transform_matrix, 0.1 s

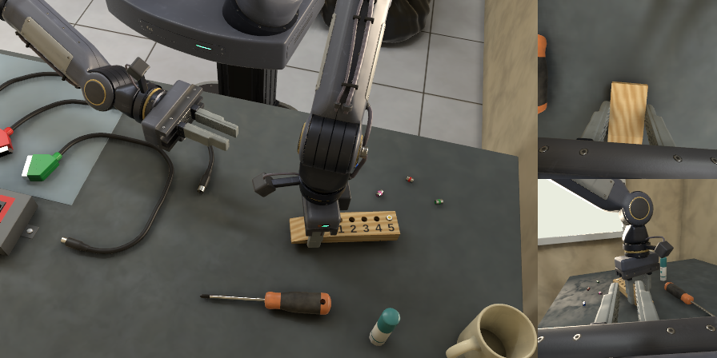R 474 271 144, 4 100 0, 100 -4 1, 20. L 506 443 31, 0 0 -100, -89 -46 1, 43. Camera 924 528 779, -52 -21 -83, -41 91 3
right matrix: -0.009 0.999 0.037 0.474 0.002 -0.037 0.999 0.271 1.000 0.009 -0.001 0.144; gripper: 0.020
left matrix: 0.457 -0.890 -0.003 0.506 -0.890 -0.457 -0.004 0.443 0.002 0.005 -1.000 0.031; gripper: 0.043

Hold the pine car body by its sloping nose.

right matrix: -0.008 0.999 0.035 0.474 0.001 -0.035 0.999 0.256 1.000 0.008 0.000 0.151
left matrix: 0.455 -0.890 -0.002 0.507 -0.890 -0.455 -0.002 0.446 0.001 0.003 -1.000 0.017; gripper: 0.034
